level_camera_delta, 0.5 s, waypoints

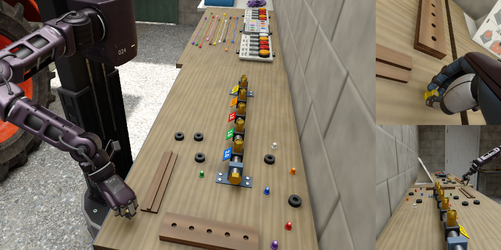R -155 618 456, 0 100 0, 79 0 -61, 5, tips 13 31 105, 21 49 106, 5 48 106, -8 33 51, -18 33 46. Base. Camera 1495, 0 60 80, 100 0 0

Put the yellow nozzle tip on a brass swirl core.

R616441644500501500495t501509498i499496499m500495498r500500500l500500499
